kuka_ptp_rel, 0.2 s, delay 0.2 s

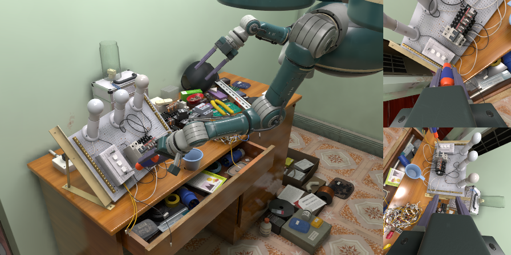R joints 53 8 -57 88 -137 64 128, 439 96 431, 43 57 -69, 75 19 63, 42. L joints 17 0 66 85 -154 65 65, 360 456 266, 73 15 -67, -39 -72 -58, 25. Torso joints 684. Camera -317 1025 909, 56 -65 -51, -75 -66 0

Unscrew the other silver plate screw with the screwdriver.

R: PTP_REL {A1 0.07, A2 0.01, A3 0.03, A4 0.11, A5 0.04, A6 0.14, A7 0.07}
L: PTP_REL {A1 0.24, A2 0.29, A3 0.75, A4 -0.28, A5 0.59, A6 0.74, A7 24.53}
L: GRIP(0.0)
SET_torso({t1 -0.8})
